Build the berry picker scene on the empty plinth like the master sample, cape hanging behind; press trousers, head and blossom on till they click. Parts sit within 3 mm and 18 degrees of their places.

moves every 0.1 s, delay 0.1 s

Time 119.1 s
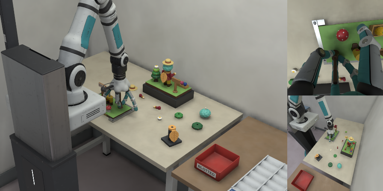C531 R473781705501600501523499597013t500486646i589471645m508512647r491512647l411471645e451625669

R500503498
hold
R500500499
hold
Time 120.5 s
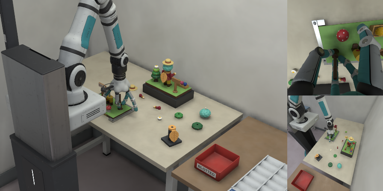C531 R473780705501600501523499597020t500482647i590471645m510514647r489515647l410471644e451625669

R501459499t500489500i513496492m507509500r494509500l483495489
R503452498t500489500i512496491m507509500r493509500l486496490
R506450496t500489500i510497493m507509500r493510500l491497493
R515454493t500489500i508497494m507510500r493510500l494498495
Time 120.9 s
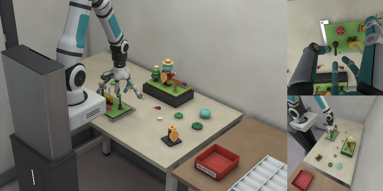C531 R473761704501600501524499597045t500468647i605466635m518524647r482524647l392465633e444617655

R525462490t500489500i505498496m507510500r493510500
R537477486499501501500t500489500i502499498m507510500r493510500
R546491483
R551500482500501500500i501500499r497504500l499499499
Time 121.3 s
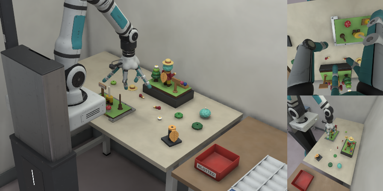C531 R486748700500600501524499597074t500455647i612464630m526536647r474536647l388464630e440613644

R551505481
R550507481499501499500
R549508481499501499500
R549509481500501499500
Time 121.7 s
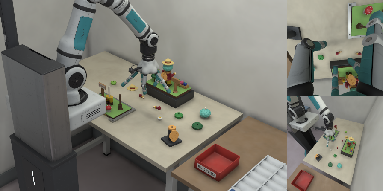C531 R509750692499600500526500597079t500452647i611464631m528538647r472538647l387463629e450616646

R549510481500501499500
R549511481500501499500
R548512481
R548512481499501499500
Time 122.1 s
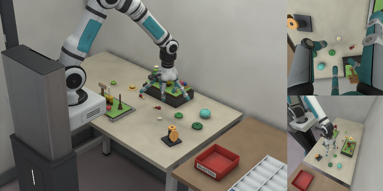C531 R531755684499600501527500596079t500452647i611464631m528538647r472538647l387463629e464622648

R548513482
R547514482500501500500
R546516482
R543522484500501499500
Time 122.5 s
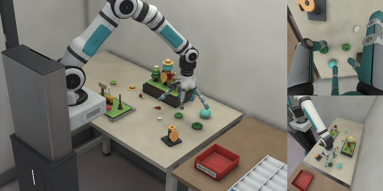C531 R553761676499600500528500596079t500452647i611464631m528538647r472538647l387463629e479631648

R538528486
R524534490500501499500
R511537495
R503531499
